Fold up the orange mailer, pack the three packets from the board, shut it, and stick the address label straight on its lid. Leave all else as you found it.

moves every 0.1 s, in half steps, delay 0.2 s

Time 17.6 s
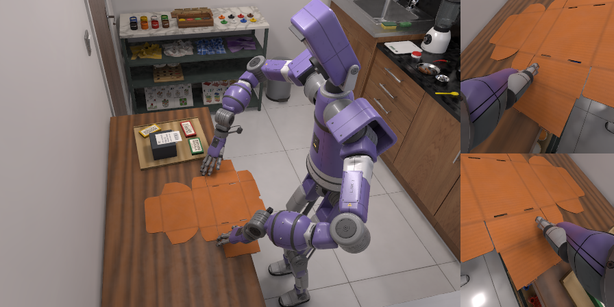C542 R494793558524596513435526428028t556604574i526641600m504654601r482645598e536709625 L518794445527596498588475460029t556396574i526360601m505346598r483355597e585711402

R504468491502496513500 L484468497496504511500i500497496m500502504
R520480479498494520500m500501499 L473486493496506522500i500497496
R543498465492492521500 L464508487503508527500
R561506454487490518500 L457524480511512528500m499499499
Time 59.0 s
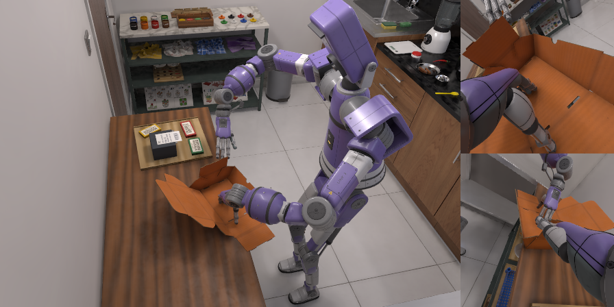C542 R498770559500600501498501400027t556604574i528641601m503651605r483645597e547697630 L505793486500600495533495406096t515512623i521395625m504395625r487393622e572725430

R502496580500510500500i503503497 Lm502502502
R506484576500510500500m501504494
R509478571500512500500m500504494
R506484544i501501498m500502497
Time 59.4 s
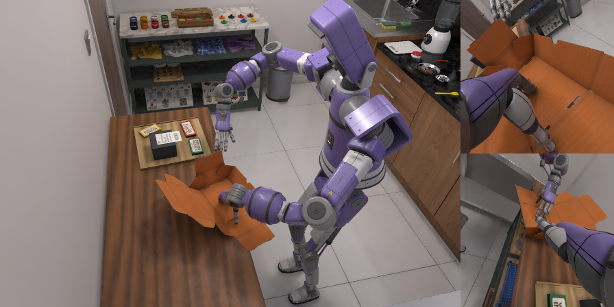C542 R498770573500600500492500400028t556604574i524642599m505652604r483645597e553696636 L505793486500600495533495406096t515512623i521395625m504395626r487393622e572725430

Ri500500499m499502498 Lm501501501
R498500502i500499501
R498500500i500499501
Rm500502497
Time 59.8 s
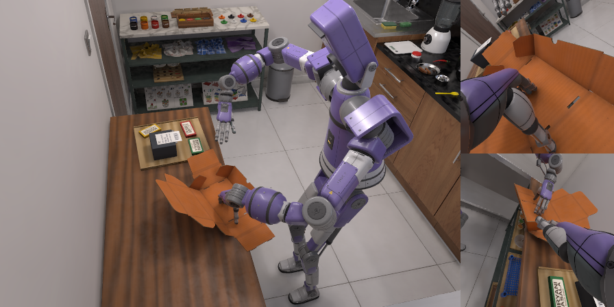C542 R499767583500600500487500401029t556604574i527644596m505652604r483645597e559693640 L505792486500600495533495406096t515512623i521395625m504395626r487393622e572725430

hold
hold
R498500502m500502498
Rm500502498 Lm501500501
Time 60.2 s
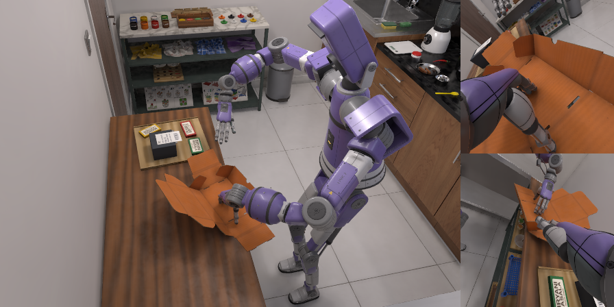C542 R499767583500600500487500401029t556604574i527643597m504653603r483645597e559693640 L505793486500600495533495406096t515512623i521395625m504394626r487393622e572725430

Rm500502497
Rm500501498
hold
Rt503498502i500499502
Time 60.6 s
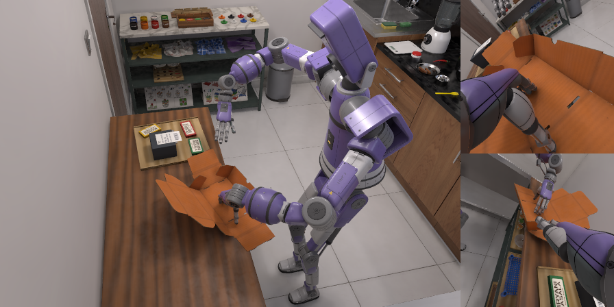C542 R499767583500600500487500401029t556604574i527643597m504653603r483645597e559693640 L505793486500600495533495406096t515512623i521395625m504394626r487393622e572725430

Rt519481512i498491510m500497503r500498503 Lm501500500
Rt521452530i497482517m500482513r501489511
Rt500424544i496473520m500467518r503481516
Rt457410540i496473517m500464516r504473518 Lm501500501
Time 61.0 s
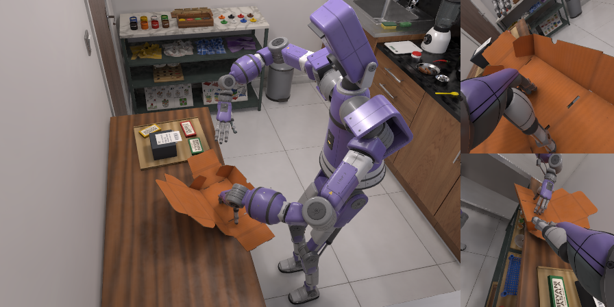C542 R499767583500600500487500401034t567595580i526638603m504649607r483644599e559693640 L505793486500600495533495406096t515512623i521395625m504394625r487393622e572725430

Rt445429521i497481510r504474514
Ri499489505m500486502r502483508
Rt481480497r501490503
Rt493492498r500496501
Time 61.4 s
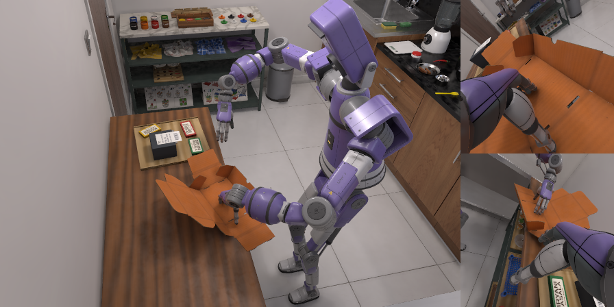C542 R499767583500600500487500401090t539507626i521610622m504613625r487617618e559693640 L505793486500600495533495406096t515512623i521395625m504394625r487393622e572725430

R494498489t493506500i500491501m500495500r500494500e487496494 L508504499495498495500m502500502
R478488453502502498500t495514501i500486501m500490500r500490500 L512476500495488495500
R462478420504502499500t497515501i500485501m500487500r500488500 L517444497496480497500e510470465
R455472402506500499500t499513500i500487500m500488500r500488500 L519422485500476500500m499500500
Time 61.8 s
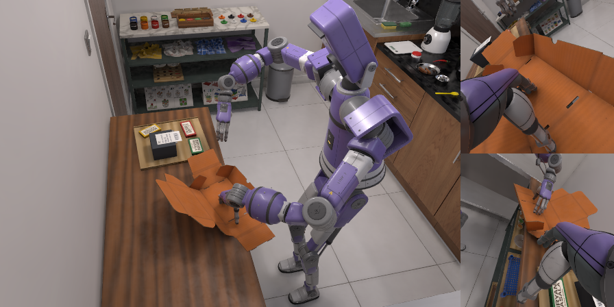C542 R498766582500600500487500401094t517493624i521600625m504604625r488604622e559693639 L506792486502600494534494406096t515512623i521395625m504393626r487393622e572725430

R455474400506500499500t499505500i500494500m500488500r500488500 L529426473502478500500m498500499
R461476399504502499500t500505500i500496500m500495500r500495500 L543442465502482498500
R474482398504504499500m500495500r500495500e439496442 L554456459500484498500
R499494396504508501500t500505500i500497500m499500500e452494449 L563472455498486498500
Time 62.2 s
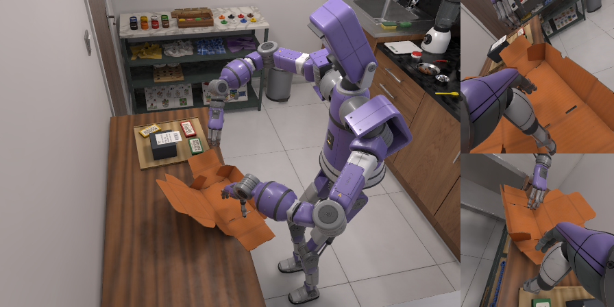C542 R489761562501600504486504401065t515507624i521586625m504588625r488588621e546694630 L511778483502600495549494413096t515512623i521395625m504394626r487393622e577719421

R519504396504510501500t500499500i500499500r500499500e462498454 L568480451498488498500
R530508394502512500500t500503500i500497500m500498500r500499500e464500451 L572484452498488498500
R531514396502514500500t500499500i500501500e463504446 L571492456497488495500
R529518396502514500500i500501500e463506438 L571498458496490497500
